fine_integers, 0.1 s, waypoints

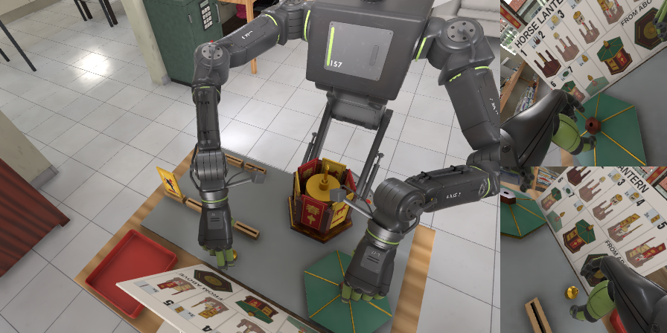R 672 -88 68, -1 1 -100, 86 51 -1, 60, tips 14 9 125, 23 84 125, 6 84 125, -10 40 66, -22 39 59. L 622 196 87, 0 0 -100, -100 -1 0, 34, tips 15 -13 124, 15 -80 125, 6 -44 74, -10 -40 66, -21 -39 60. Base. Camera 876 152 732, -52 -37 -76, -50 86 -8
67168,-8835,6769,-15570,-27150,14,6014,1444,885,12450,2332,8393,12519,636,8405,12517,-989,3993,6564,-2153,3927,5914,62162,19588,8694,-22259,22135,-30,3359,1510,-1321,12439,1505,-7995,12507,626,-4367,7425,-988,-4005,6590,-2129,-3937,5973,0,0,0

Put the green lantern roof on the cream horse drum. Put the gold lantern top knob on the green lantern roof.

67192,-8821,6613,-15568,-27202,-29,6041,1450,826,12441,2354,8451,12515,634,8445,12521,-992,3997,6485,-2133,3929,5918,62115,19580,8718,-22259,22137,-35,3371,1522,-1287,12444,1554,-8043,12527,622,-4397,7487,-1012,-3965,6581,-2103,-3946,5977,-11,49,4
